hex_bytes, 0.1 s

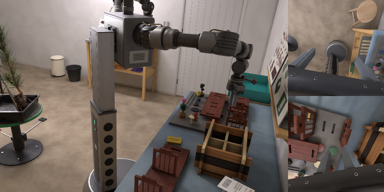R 505 534 1168, 0 100 0, 6 0 -100, 28. L 34 308 1911, 0 100 0, 83 0 -56, 110. Base. Camera 732, 2 40 92, 100 -4 0

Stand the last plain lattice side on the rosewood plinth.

8A47107FC7FE7F48C4BDC800800800800800800000800800800
